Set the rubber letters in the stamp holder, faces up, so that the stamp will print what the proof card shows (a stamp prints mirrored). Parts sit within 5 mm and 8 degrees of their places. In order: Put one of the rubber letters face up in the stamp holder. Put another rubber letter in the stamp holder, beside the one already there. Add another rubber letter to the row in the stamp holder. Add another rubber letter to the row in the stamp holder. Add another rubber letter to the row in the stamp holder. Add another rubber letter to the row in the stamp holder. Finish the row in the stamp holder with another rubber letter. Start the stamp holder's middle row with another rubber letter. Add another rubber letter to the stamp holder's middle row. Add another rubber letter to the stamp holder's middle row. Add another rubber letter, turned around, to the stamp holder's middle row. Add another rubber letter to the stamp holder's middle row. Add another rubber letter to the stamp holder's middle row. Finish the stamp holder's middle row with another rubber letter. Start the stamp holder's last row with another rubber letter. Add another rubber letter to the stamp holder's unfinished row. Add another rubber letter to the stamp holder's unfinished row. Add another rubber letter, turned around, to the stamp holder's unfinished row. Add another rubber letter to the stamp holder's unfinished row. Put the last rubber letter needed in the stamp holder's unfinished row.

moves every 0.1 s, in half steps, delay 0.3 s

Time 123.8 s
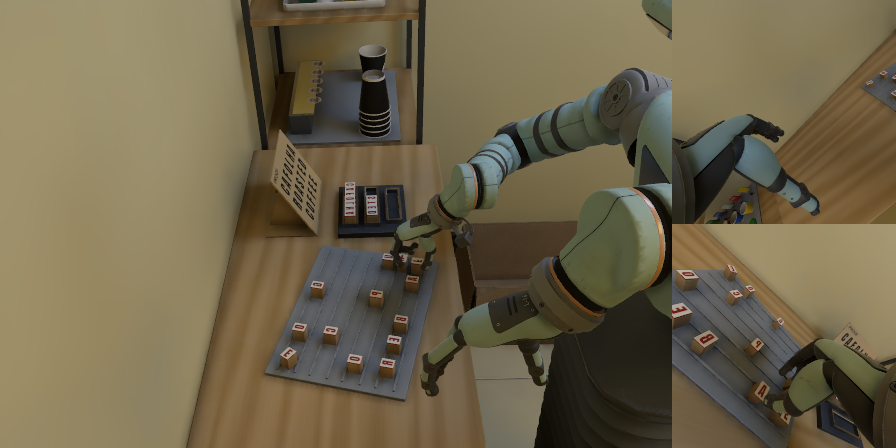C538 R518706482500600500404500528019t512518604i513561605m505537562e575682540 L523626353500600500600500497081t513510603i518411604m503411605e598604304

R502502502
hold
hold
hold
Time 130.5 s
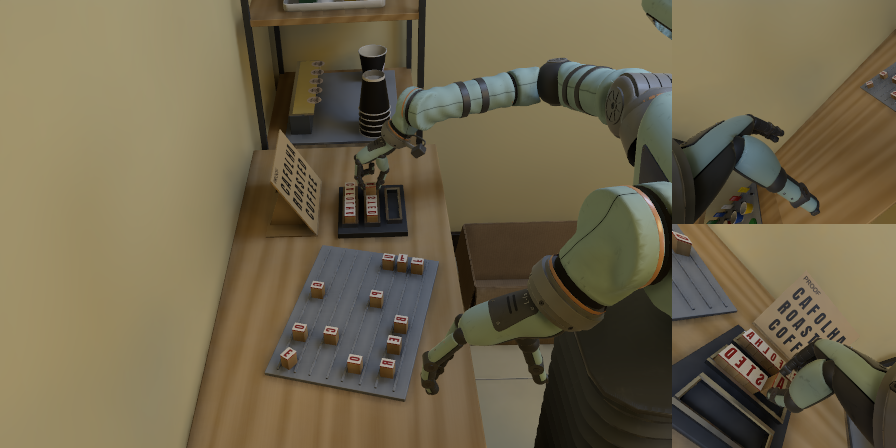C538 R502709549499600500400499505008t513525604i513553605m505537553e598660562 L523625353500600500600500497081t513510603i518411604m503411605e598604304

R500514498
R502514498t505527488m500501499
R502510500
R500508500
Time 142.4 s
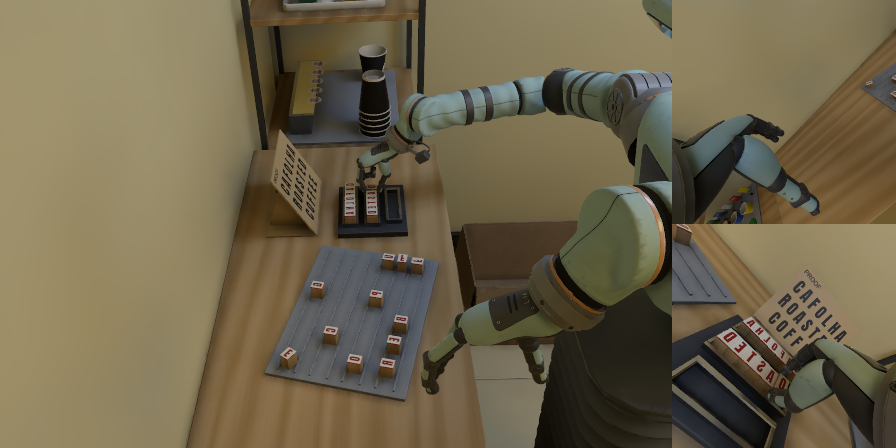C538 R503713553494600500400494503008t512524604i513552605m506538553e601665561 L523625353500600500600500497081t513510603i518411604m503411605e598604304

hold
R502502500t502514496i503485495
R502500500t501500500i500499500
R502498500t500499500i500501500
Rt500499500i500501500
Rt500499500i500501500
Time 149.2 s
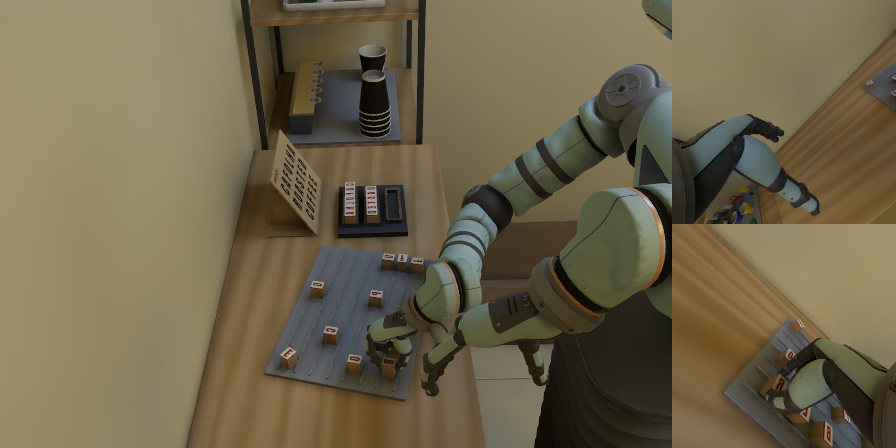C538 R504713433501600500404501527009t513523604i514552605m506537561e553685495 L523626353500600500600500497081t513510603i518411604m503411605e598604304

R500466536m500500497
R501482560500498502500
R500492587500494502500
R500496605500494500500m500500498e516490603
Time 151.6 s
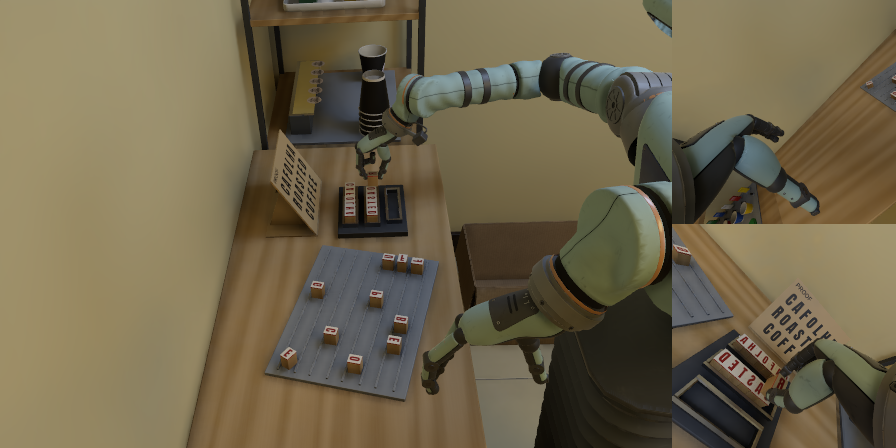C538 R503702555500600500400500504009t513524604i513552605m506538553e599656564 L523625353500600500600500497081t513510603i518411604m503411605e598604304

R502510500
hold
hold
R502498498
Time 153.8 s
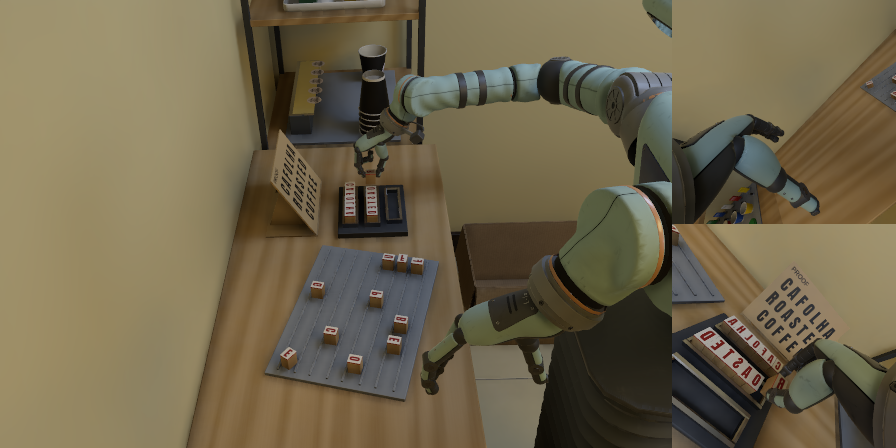C538 R502707559500600500400500503009t513524604i513552605m506538553e599659563 L523626353500600500600500497081t513510603i518411604m503411605e598604304

R502516498
R502516498
R502514498
R502518500
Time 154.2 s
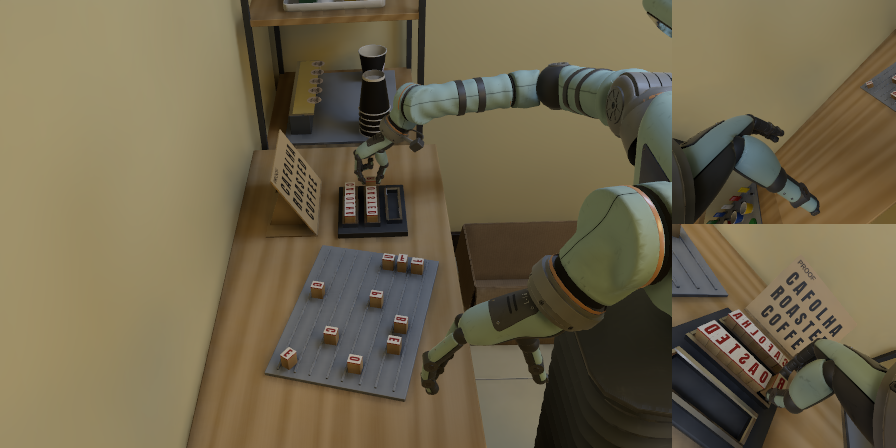C538 R502712558500600500400500503009t513524604i513552605m506538553e599662562 L523625353500600500600500497081t513510603i518411604m503411605e598604304

R500514500
R502508500
hold
hold
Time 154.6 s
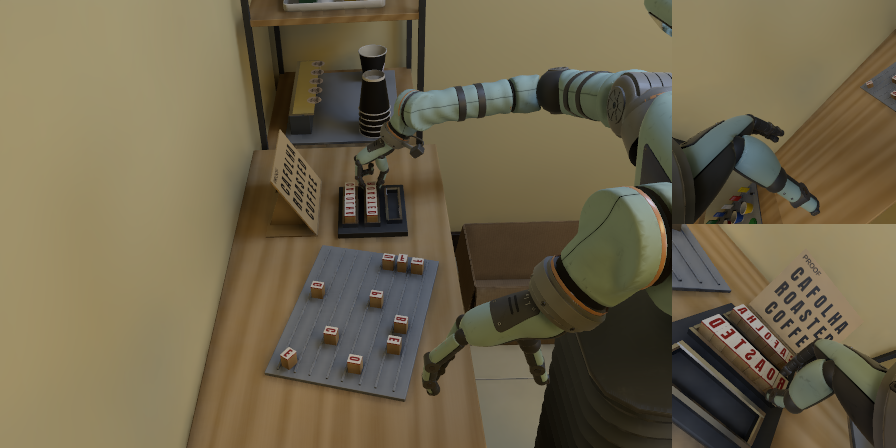C538 R502714558500600500400500503009t513523604i513551605m506538553e599663561 L523626353500600500600500497081t513510603i518411604m503411605e598604304

R502504500t502522492i503480492
R502500500t501508498i501493498
Rt500499500i500501500
R502498500t500499500i500501500
Rt500499500i500501500
R502496500t500498500i500502500
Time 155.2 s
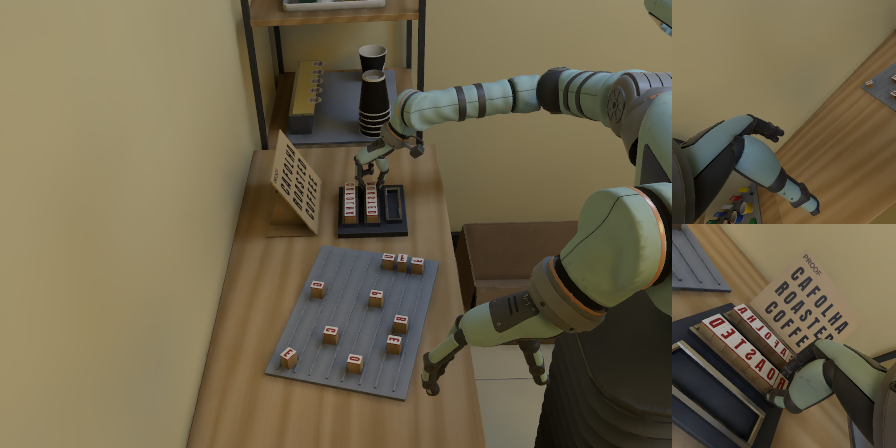C538 R502714558500600500400500503011t513522604i513553605m506538553e599663561 L523626353500600500600500497081t513510603i518411604m503411605e598604304

R502492500t500495500i500505500m500500501
R502484500i500506500m500499505
R502470500t500498500m500500505
R502458496m499500505
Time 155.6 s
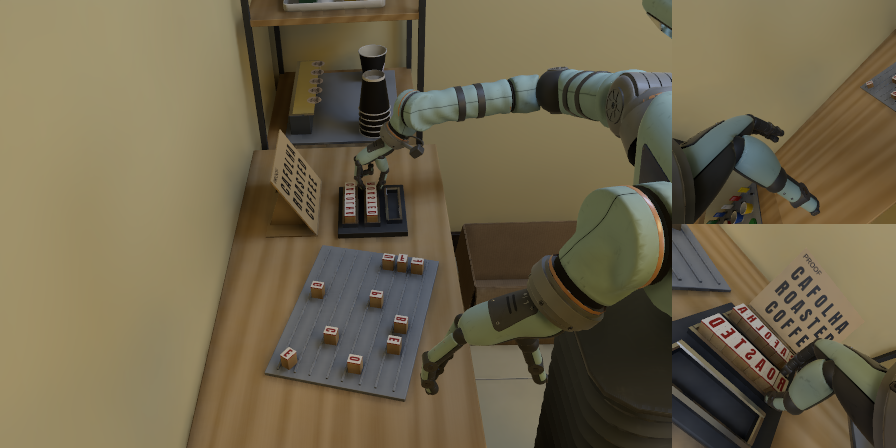C538 R502714558500600500400500503015t513520604i513556605m506538553e599663561 L523625353500600500600500497081t513510603i518411604m503411605e598604304

R502458482m499500505
R504464465500502500500
R507478437500504500500
R507490408500506500500e487516493
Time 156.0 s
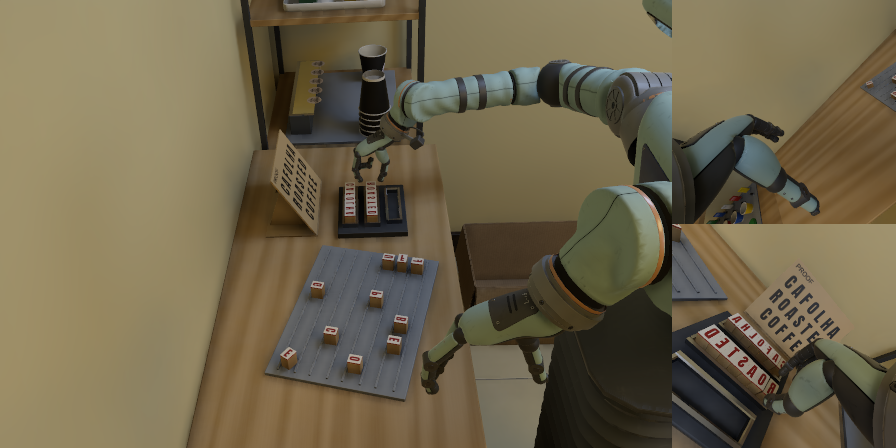C538 R502706555500600500400500503019t513517604i513561605m505537560e599659563 L523625354500600500600500497081t513510603i518411604m503411605e598604304

R507494390498506498500m500500501e476528487
R508496382498506498500e467534480
R510498378500508500500
R509498376500508500500
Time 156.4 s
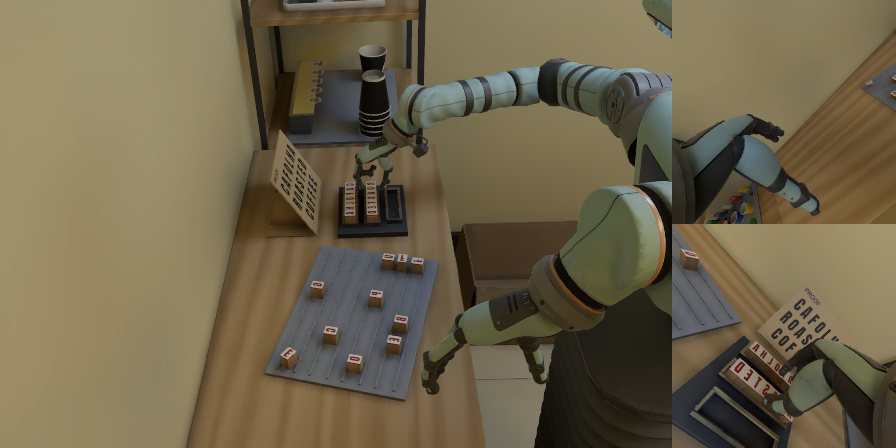C538 R503704538500600500400500507019t513517604i513561605m505537562e596661562 L523626353500600500600500497081t513510603i518411604m503411605e598604304

R509496376498508500500
R510496378498508500500
R510498378498508498500
R508498378498506498500
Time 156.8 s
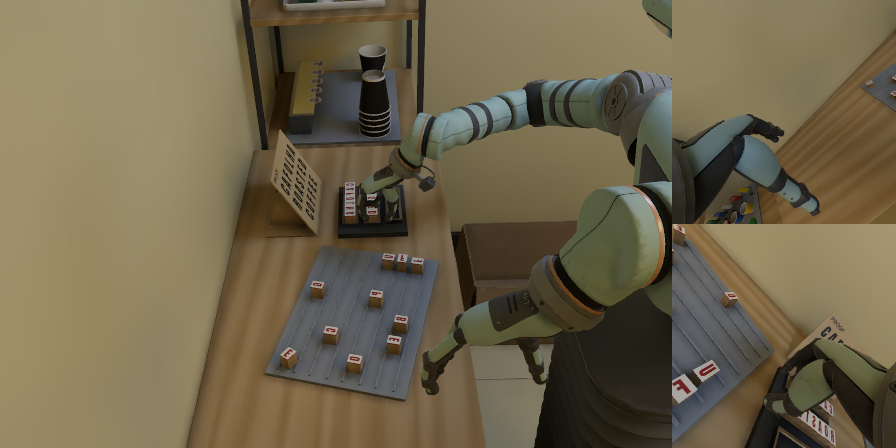C538 R505704511500600501401500514019t513517604i513561605m505537562e585670554 L523626353500600500600500497081t513510603i518411604m503411605e598604304

R508498380500506500500
R510496380500508500500
R510496380500508500500
R510496382500508500500
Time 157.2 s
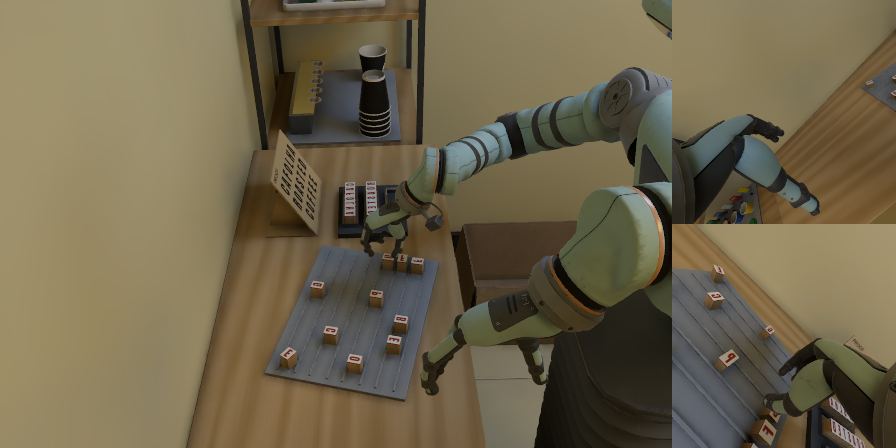C538 R506704483500600500402500519019t513517604i513561605m505537562e570679538 L523626353500600500600500497081t513510603i518411604m503411605e598604304

R509498390498508500500
R508498402498506500500
R508502431500504500500
R505510457500502500500
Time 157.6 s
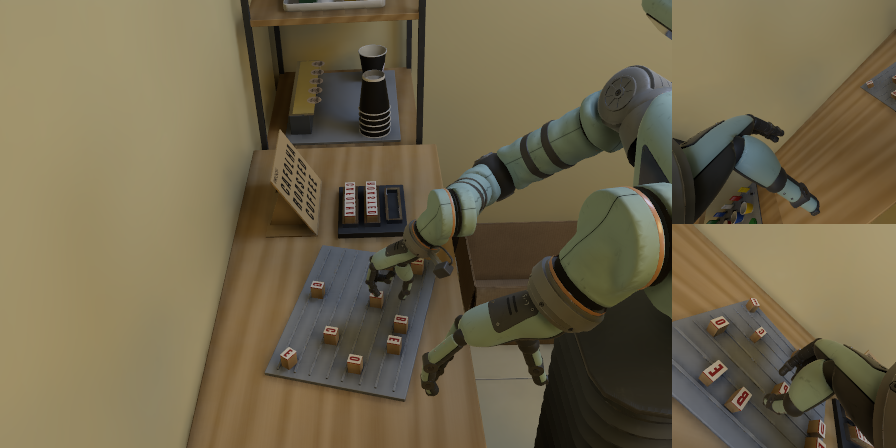C538 R507704457500600500403500525019t513517604i513561605m505537562e560687514 L523626353500600500600500497081t513510603i518411604m503411605e598604304

R504516481
R504518498
R502514502
R502506502
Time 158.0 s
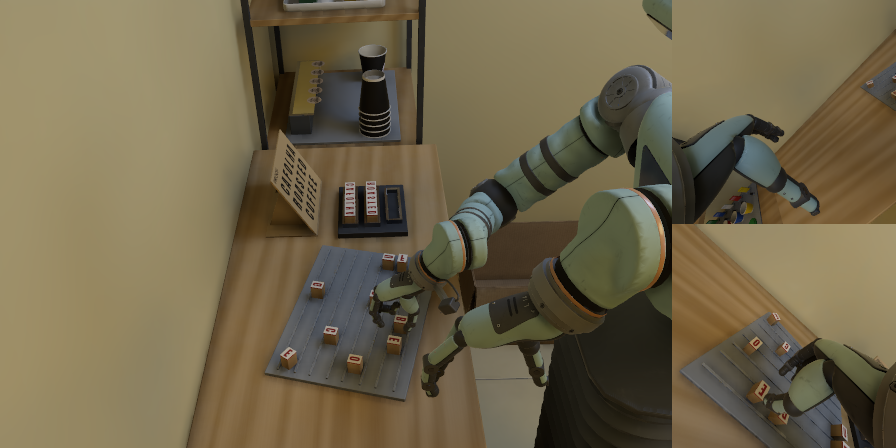C538 R508706445500600500404500527019t513517604i513561605m505537562e558689504 L523626353500600500600500497081t513510603i518411604m503411605e598604304

R500500502
hold
hold
hold
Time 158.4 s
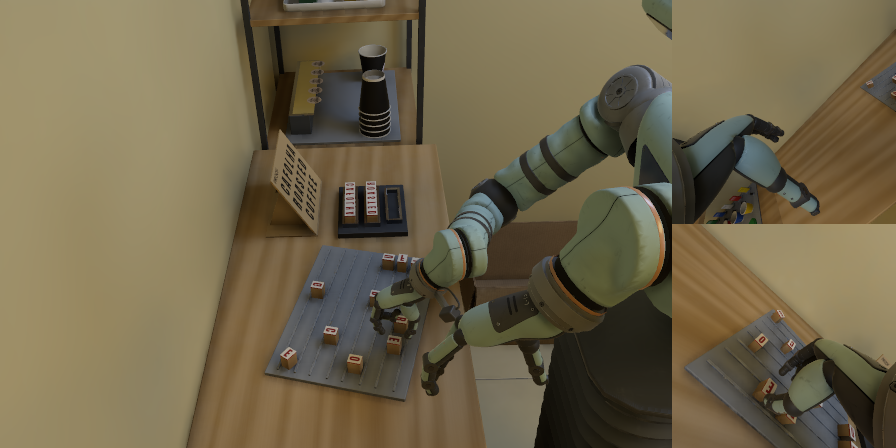C538 R508709445500600500404500527019t513517604i513561605m505537562e558689504 L523626353500600500600500497081t513510603i518411604m503411605e598604304

hold
hold
R502498504
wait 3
R502504502
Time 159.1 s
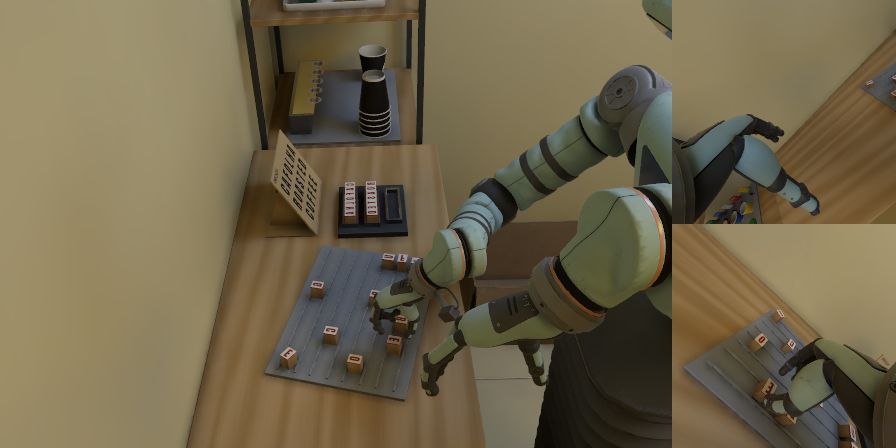C538 R508709446500600500404500527019t513517604i513561605m505537562e558689505 L523626353500600500600500497081t513510603i518411604m503411605e598604304

R502510502
R502516502
R502520502e497496508
R502516502e497496508
R502510502e500498504
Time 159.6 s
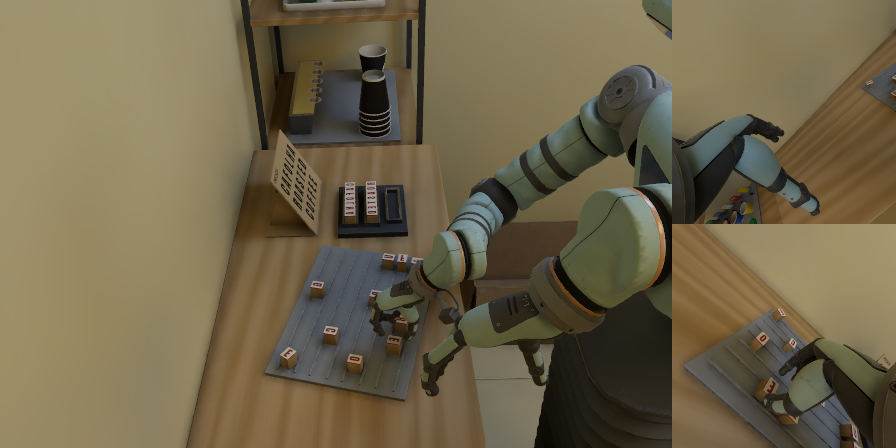C538 R508711446500600500404500527019t513517604i513561605m505537562e559689506 L523626353500600500600500497081t513510603i518411604m503411605e598604304

Re500498502
hold
hold
R502498502t500504500i500495500
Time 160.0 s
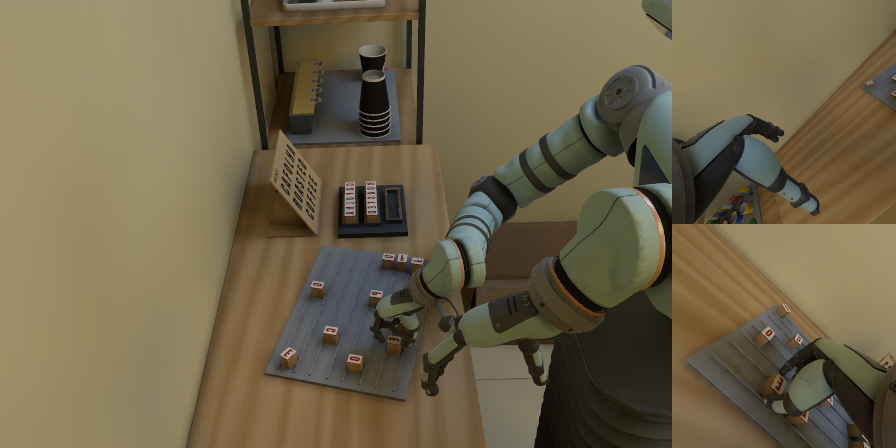C538 R508715446500600500404500527019t513517604i513561605m505537562e559688507 L523626353500600500600500497081t513510603i518411604m503411605e598604304

R502500502
Rt500504500i500495500
Rt500503500i500495500
Rt500503500i500495500
R502496502t500503500i500495500
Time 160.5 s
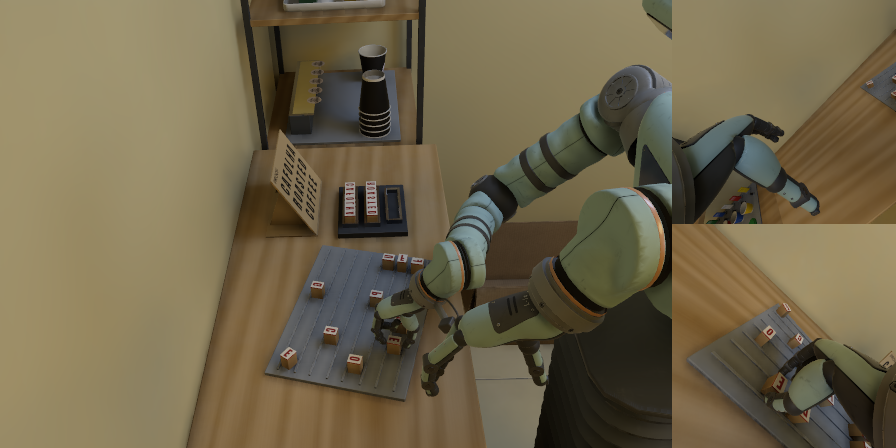C538 R508715446500600500404500527014t513521604i513557605m505537562e559688507 L523626353500600500600500497081t513510603i518411604m503411605e598604304

R502492502t500505499i501494498
R502484502t501516495i503484494m500500498
R502468502t503526490i505475488m500500497
R502454502t503528488i504474487
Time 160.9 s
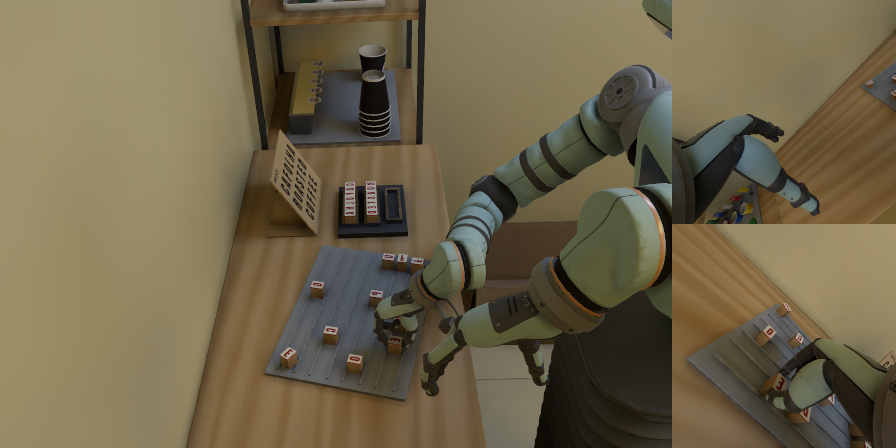C538 R508714446500600500404500527011t513522604i513553606m505537562e559689507 L523626353500600500600500497081t513510603i518411604m503411605e598604304

R503450506t503528488i505473487m500500497
R502452516e496498497
R505466538500498500500t503527489m500500497e501496524
R505482562500496500500e511494555
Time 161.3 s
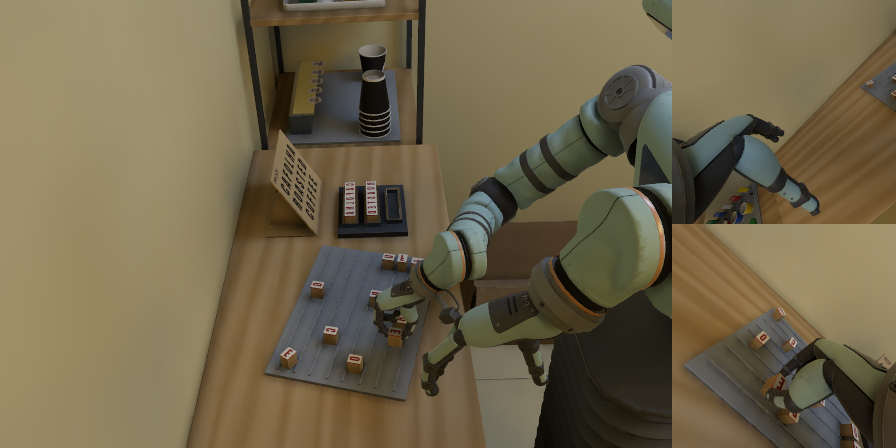C538 R508707446500600500404500527008t513524604i513552605m505537560e558689504 L523626353500600500600500497081t513510603i518411604m503411605e598604304

R507492588500494500500e522488586
R509496608500492500500m500500498e533480607
R510498616500490500500
R508498618500490500500
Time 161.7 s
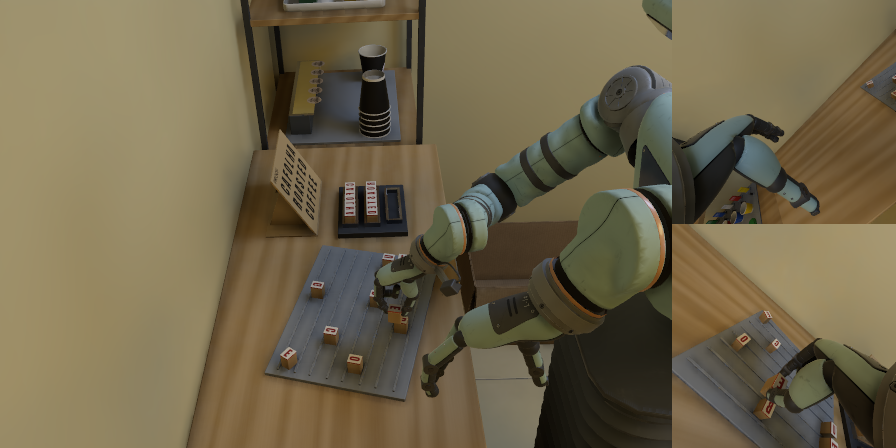C538 R508702456500600500403500525008t513524604i513552605m505537557e561687516 L523626353500600500600500497081t513510603i518411604m503411605e598604304

R508498618502490500500m500500498
R508498618502490500500
R508498618500490500500
R508498618500492500500
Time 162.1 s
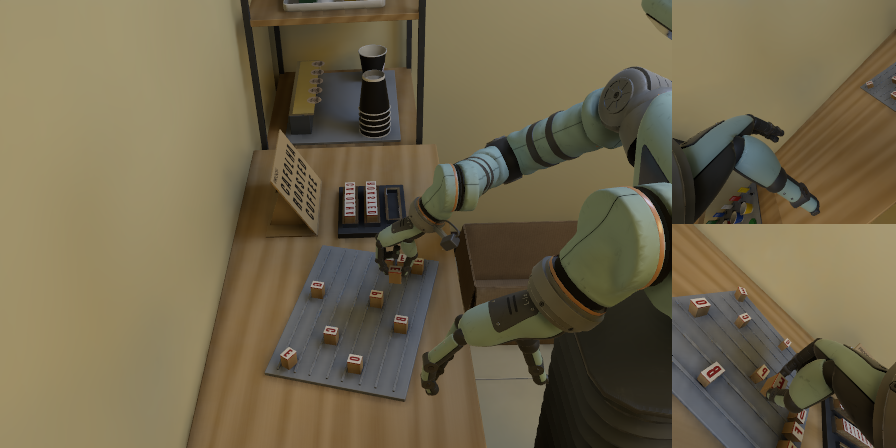C538 R510702482500600499402500517008t513524604i513552605m505537555e574680540 L523626353500600500600500497081t513510603i518411604m503411605e598605304

R508498618500492500500
R508498616500490502500
R509496608502490502500
R507498594502492500500
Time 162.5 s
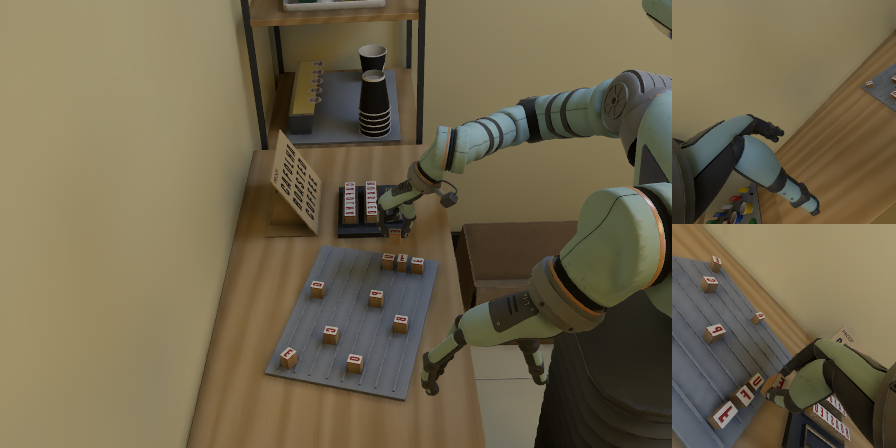C538 R512702511501600499400501509008t513524604i513552605m505537553e592669557 L523626353500600500600500497081t513510603i518411604m503411605e598604304

R506500568e536482512
R505504544500498500500
R503510522
R501514506
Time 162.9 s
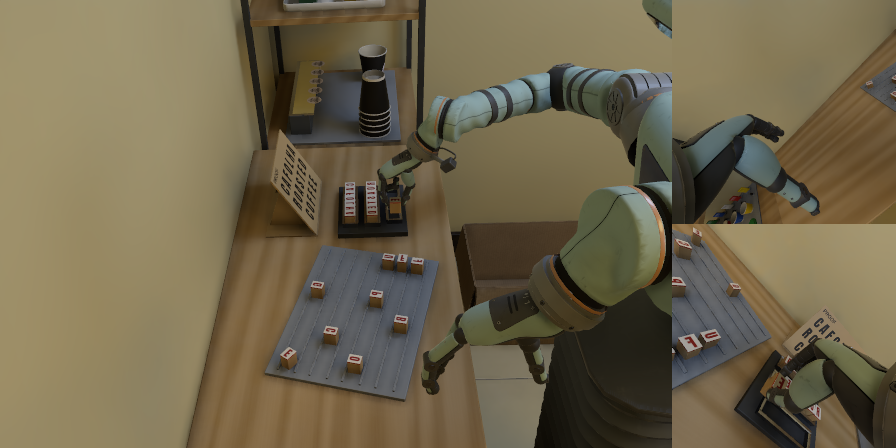C538 R514702530500600500400500503008t513524604i513552605m505537553e604660563 L523625353500600500600500497081t513510603i518411604m503411605e598604304

R502510500
R502504498
hold
R502498500
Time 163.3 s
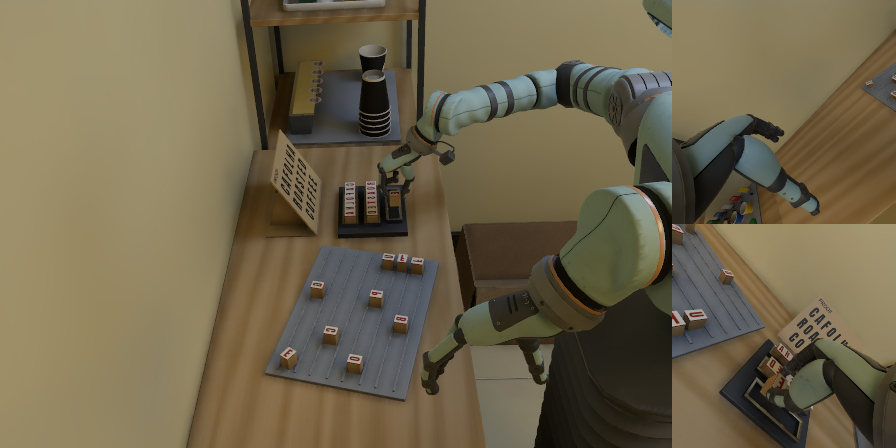C538 R514705535500600500400500503008t513524604i513552605m505537553e606661563 L523626353500600500600500497081t513510603i518411604m503411605e598604304

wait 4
R502498498
R502498496
R502496498500498502500
hold
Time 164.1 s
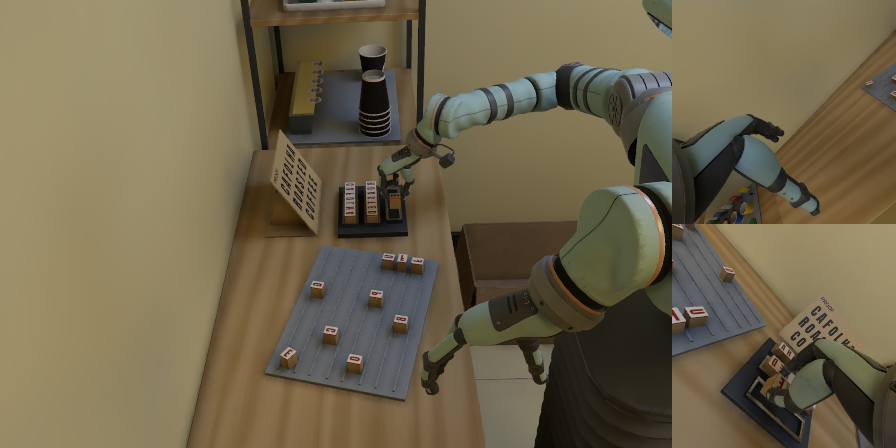C538 R514705535500600500400500503008t513524604i513552605m505537553e606662563 L523626353500600500600500497081t513510603i518411604m503411605e598604304

R502496500500500500500
hold
R502500500
R500502502500498502500
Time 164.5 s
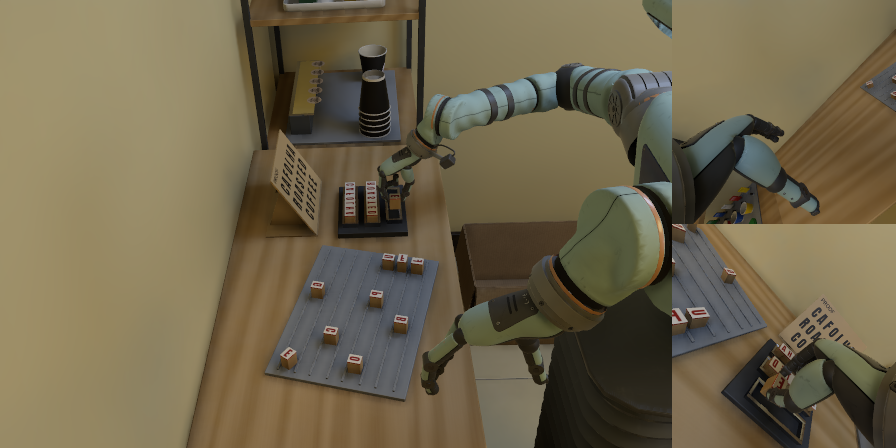C538 R514705534500600500400500502008t513524604i513552605m505537553e606662563 L523625353500600500600500497081t513510603i518411604m503411605e598604304

R500506502500498504500
R500512500
R502516500
R502516500
R502516500
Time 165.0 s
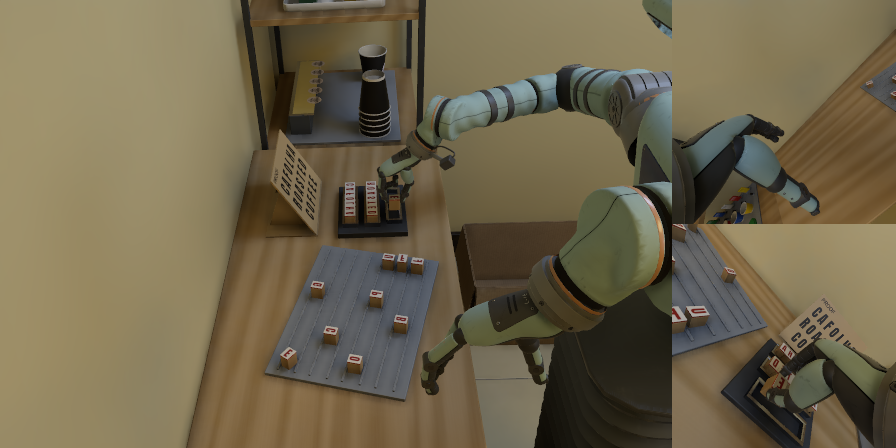C538 R514707534498600500400498501008t513524604i513552605m505537553e607664562 L523626353500600500600500497081t513510603i518411604m503411605e598604304

R502518500
R502516500
R502514498
R502512500
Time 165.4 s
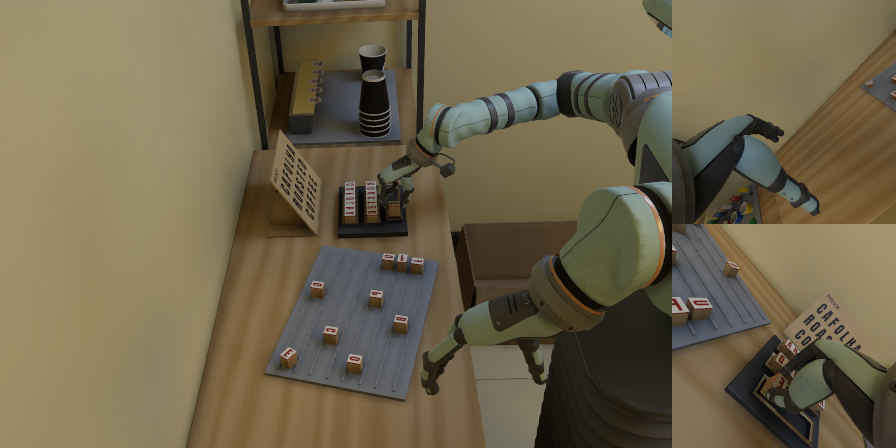C538 R514711534498600500400498501008t513524604i513552605m505537553e607666561 L523626353500600500600500497081t513510603i518411604m503411605e598604304

R502508500
R502506500
hold
hold
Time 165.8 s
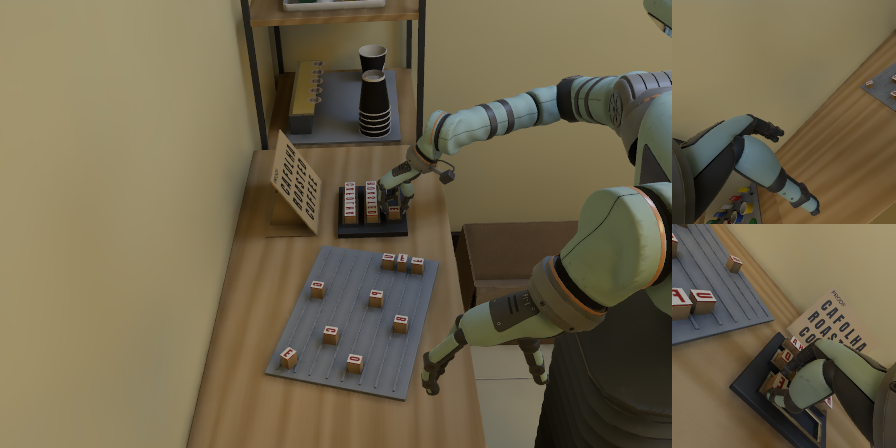C538 R514714534498600500400498501008t513524604i513552605m505537553e607668560 L523626353500600500600500497081t513510603i518411604m503411605e598604304

R502502502t501514496i502485495
R502500502t500501500i500499500
R502498500t500499500i500501500
Rt500499500i500501500
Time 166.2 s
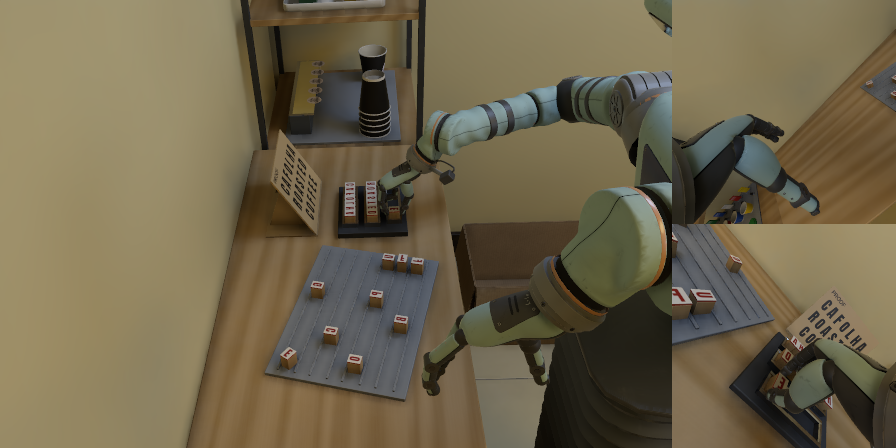C538 R514714534498600500400498501008t513524604i513553605m505537553e607668560 L523626353500600500600500497081t513510603i518411604m503411605e598604304

Rt500498500i500501500
R502496500t500498500i500502500
R502490500500500498500t500495500i500506500m500500502
R502484500t500496500m500499506
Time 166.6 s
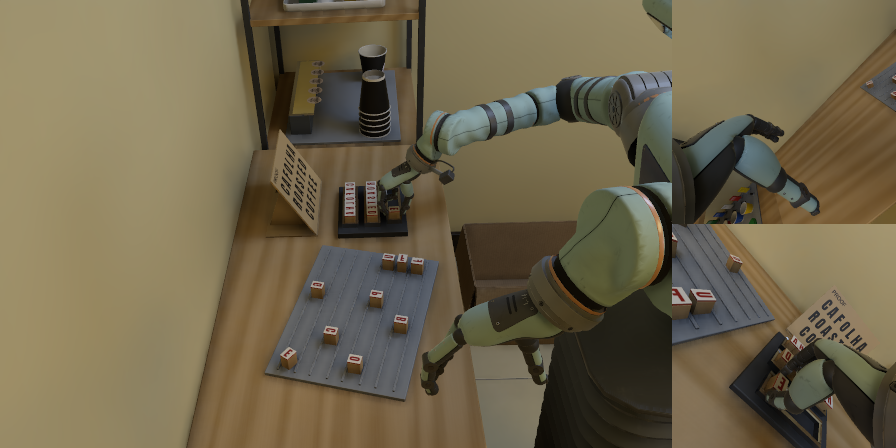C538 R514714534498600500400498501012t512522604i513555606m505537553e607668560 L523626353500600500600500497081t513510603i518411604m503411605e598604304

R502470500500500498500t500498500m500499506
R500458496m500500505
R494460487500496500500t501500500m500501504
R486466471500492500500m500500502
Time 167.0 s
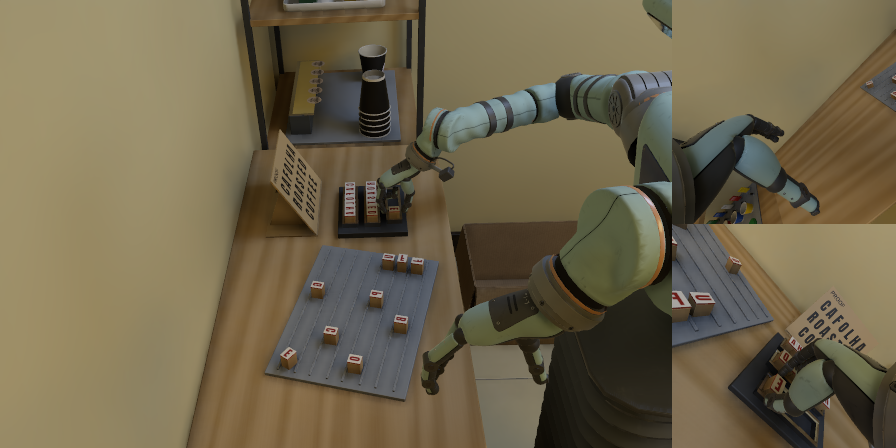C538 R514711534500600500400500501018t512518604i513560606m505536558e606665561 L523626353500600500600500497081t513510603i518411604m503411605e598604304

R473478447500486500500m500500502
R463490424500480500500
R455496409500476500500e425536467
R450496401498472500500e420538457
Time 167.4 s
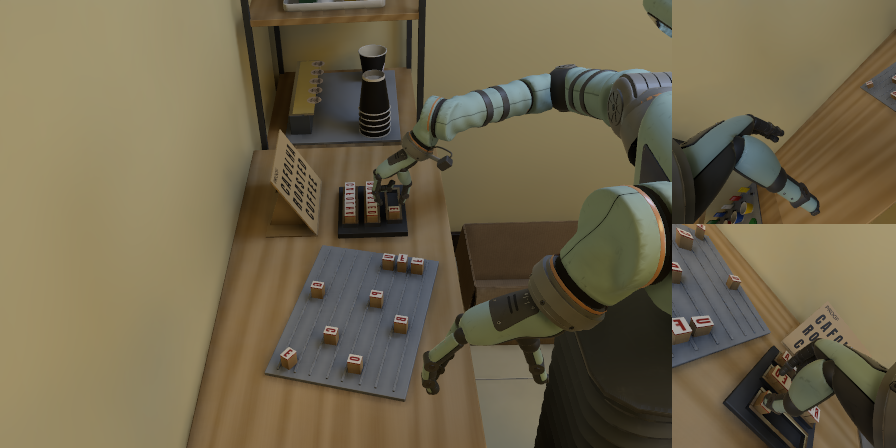C538 R510704528500600500400500495018t513518604i513561606m505536562e600663561 L523625353500600500600500497081t513510603i518411604m503411605e598604304

R450496399498472500500e417532449
R449496397500472502500
R449496397500472502500
R449496397498472500500
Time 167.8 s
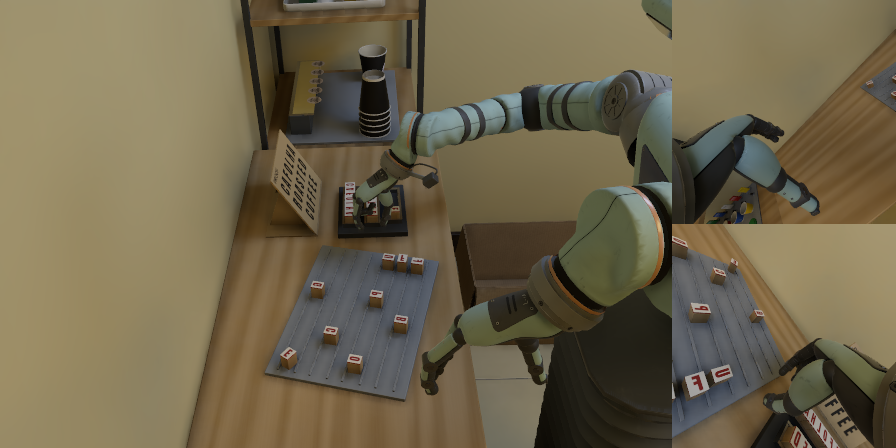C538 R498704506501600500403501475019t513518604i513561606m505536562e582670553 L523625353500600500600500497081t513510603i518411604m503411605e598604304

R449498397498472500500
R448496400498472502500
R448496400498472502500
R450496399498474502500
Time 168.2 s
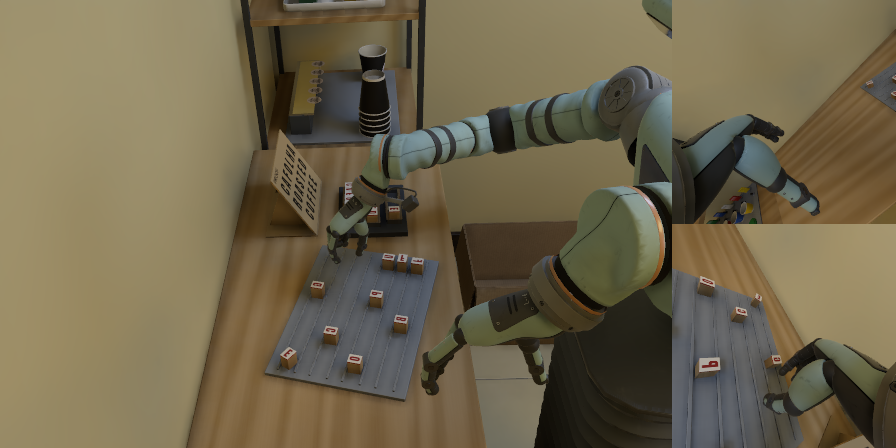C538 R486704483501600500411501455019t513518604i513561606m505536562e564673538 L523626353500600500600500497081t513510603i518411604m503411605e598604304

R450496399498474502500
R450498401500472502500
R453498409500474502500
R460498420498480502500
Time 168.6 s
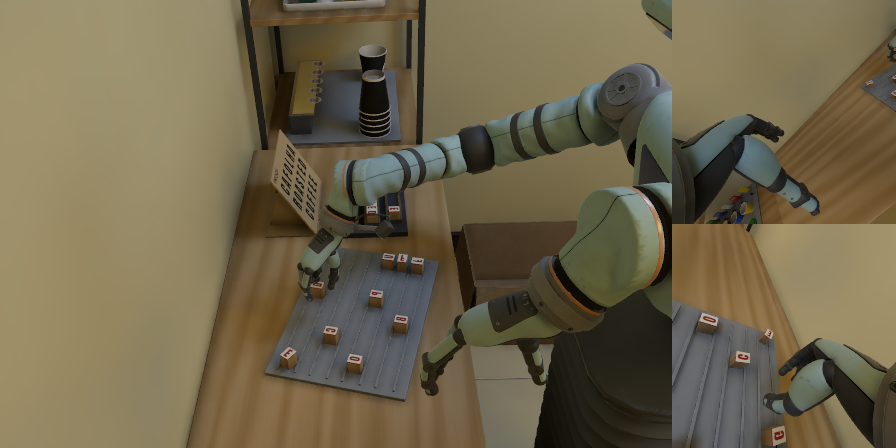C538 R474704461501600500423500437019t513518604i513561606m505536562e549671520 L523626353500600500600500497081t513510603i518411604m503411605e598604304

R471504441498486502500
R482510466498490500500
R492516487
R500520498
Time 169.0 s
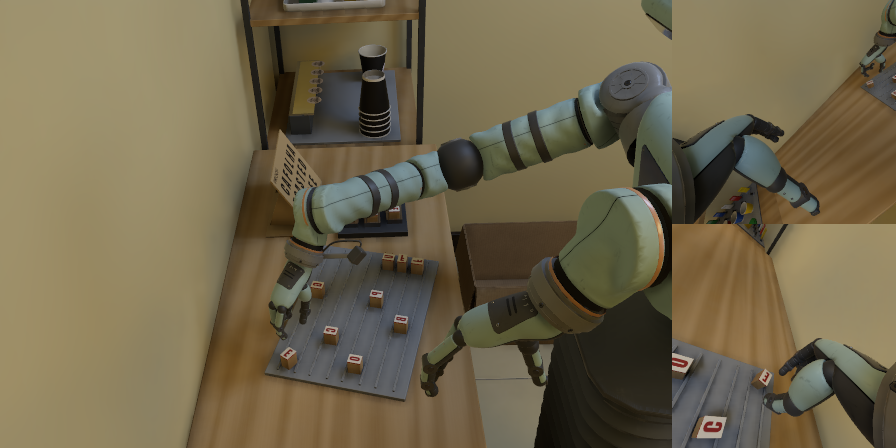C538 R464704442500600500435501424019t513518604i513561606m505536562e540665501 L523626353500600500600500497081t513510603i518411604m503411605e598604304

R502514502500500502500
R502506502
hold
hold
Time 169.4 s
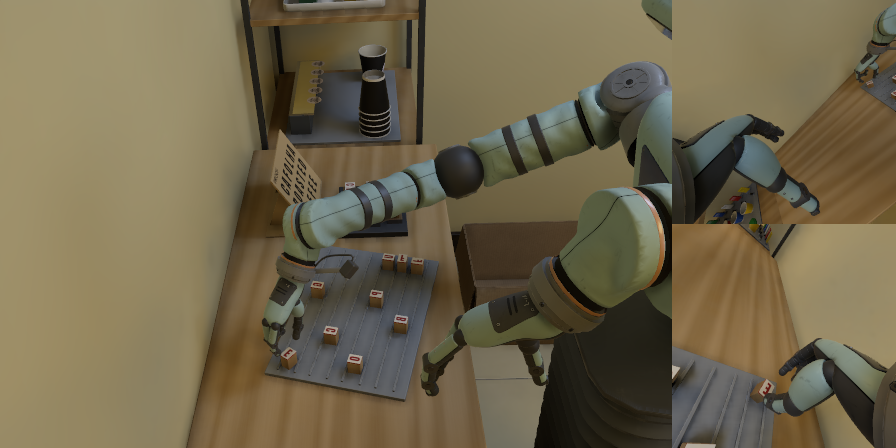C538 R463708440500600500436500423019t513518604i513561606m505536562e540665496 L523626353500600500600500497081t513510603i518411604m503411605e598604304

hold
hold
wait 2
R502498504
hold
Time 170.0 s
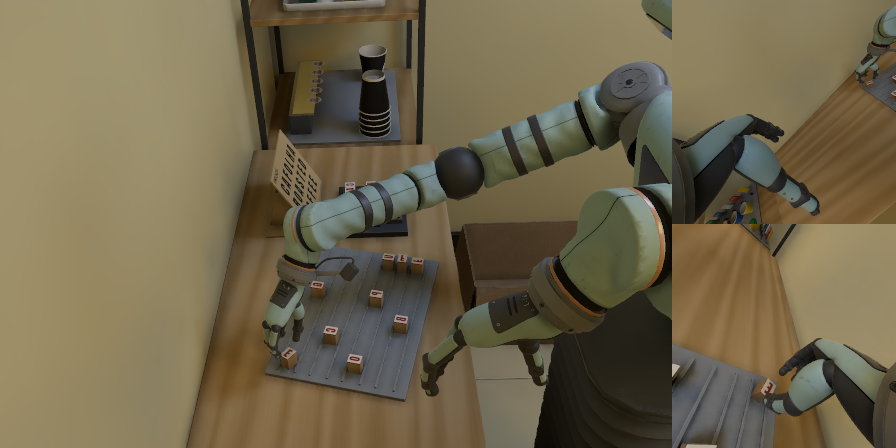C538 R463709440500600500436500423019t513518604i513561606m505536562e540666496 L523626353500600500600500497081t513510603i518411604m503411605e598604304

R504496503
hold
hold
R502504500
R504512500
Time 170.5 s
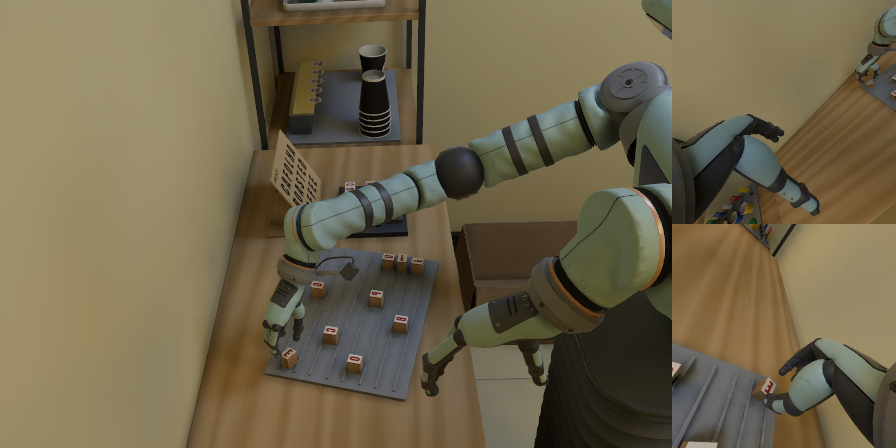C538 R464709441500600500436500423019t513518604i513561606m505536562e540666497 L523626353500600500600500497081t513510603i518411604m503411605e598604304

R504518500
R502520502
R502514502
R502508502
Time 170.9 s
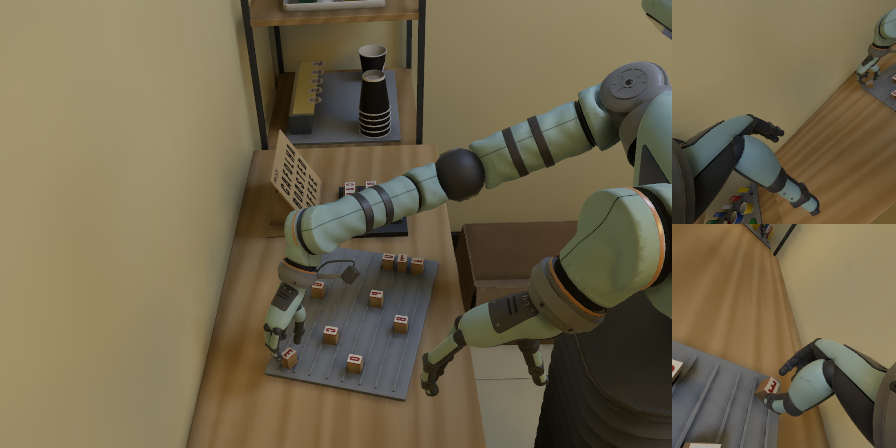C538 R464712440500600500436500423019t513518604i513561606m505536562e540667496 L523626353500600500600500497081t513510603i518411604m503411605e598604304

R502502502
hold
hold
R504498502t500504500i500494500
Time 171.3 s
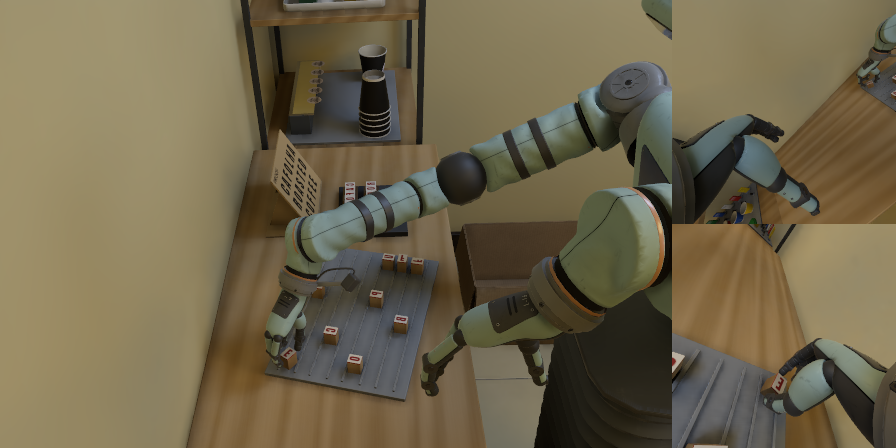C538 R464715440500600500436500423019t513518604i513561606m505536562e541668495 L523626353500600500600500497081t513510603i518411604m503411605e598604304

hold
R502498502i500494500
Rt499504501i500494500
Ri501494500
Rt500499500i500498499
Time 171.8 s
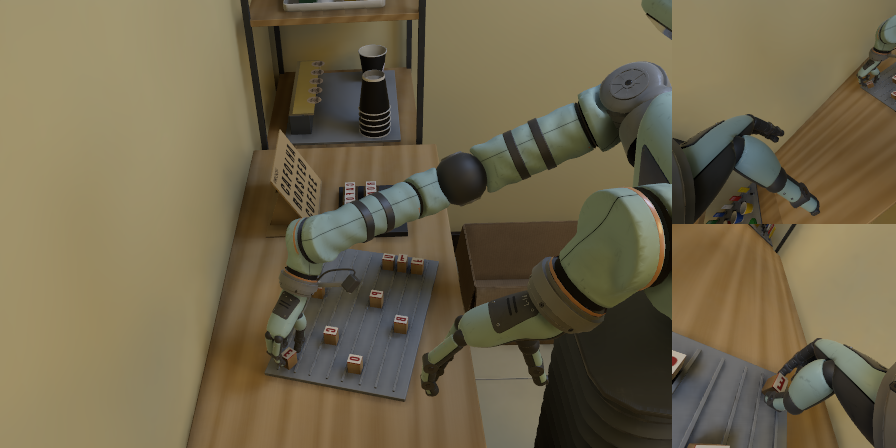C538 R464715440500600500436500423012t513521604i513556606m505536562e541668495 L523626353500600500600500497081t513510603i518411604m503411605e598604304

R504492503t502511497i502488496m500500499
R502484504t503522492i504479491m500500497
R502468502t503530487i505473486
R504452502m500500497
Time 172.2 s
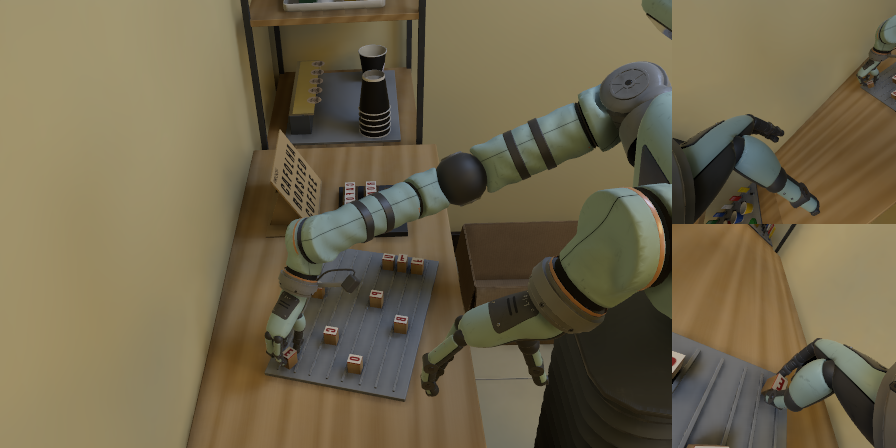C538 R464715440500600500436500423010t513522605i513552605m505536562e541668495 L523626353500600500600500497081t513510603i518411604m503411605e598604304

R505448507t506527489i499473486m500500497
R508452515500502500500t509526489
R518466532500508500500t509527489i504473487m500500497
R529480553498514500500
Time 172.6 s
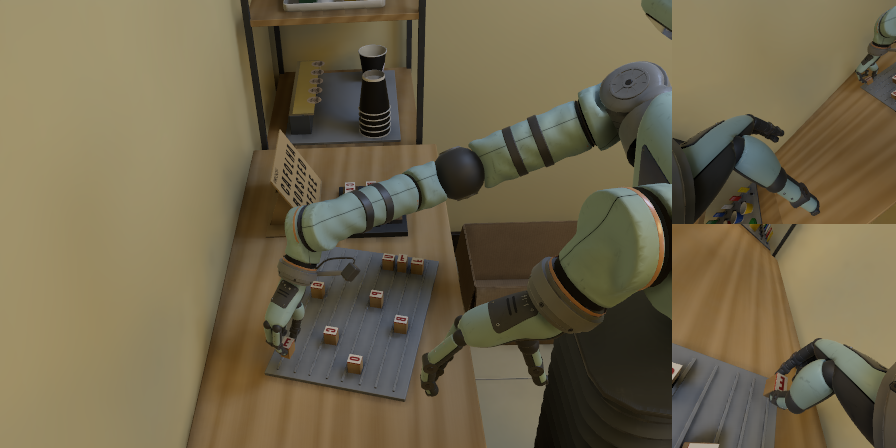C538 R464705441500600500436500423008t510524604i514551605m505536558e540665498 L523626353500600500600500497081t513510603i518411604m503411605e598604304

R539490576498518500500
R547496593500522498500t503528488i505474487m500500498
R550498601500526498500
R553500602500526498500
